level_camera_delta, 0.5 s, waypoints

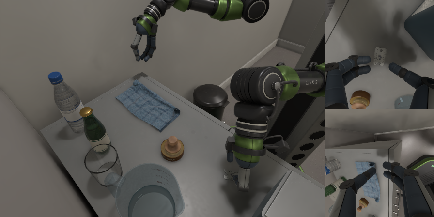R -102 423 688, -27 92 -28, 64 38 66, 14, tips 0 -16 145, 12 15 147, -12 15 147. L 164 488 237, 0 100 0, -15 0 -99, 36, tips 0 27 129, 12 -26 131, -12 -26 131. Camera 517, -3 72 69, 100 4 0

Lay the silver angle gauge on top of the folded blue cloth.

R500500500500500500499t500499500i500500500m500500500 L500529500500495500501t500500500i500500500m500499500
